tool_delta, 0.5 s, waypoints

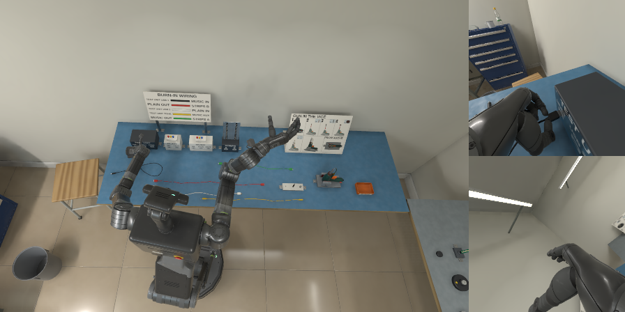R 256 924 701, 25 -14 96, 92 -26 -28, 96, tips 15 -12 123, 21 106 124, 4 106 125, -13 107 122, -28 104 102. L -598 1676 964, 1 89 46, 100 0 -1, 3, tips 17 -33 107, 18 -58 109, 6 -45 63, -10 -43 56, -22 -42 51. Base. Camera 1710, 5 87 49, 100 -5 0

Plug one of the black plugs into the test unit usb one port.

R500500500 L505500502500501501497t503478486i505520486m500500501r500501500l500500500 B500500500
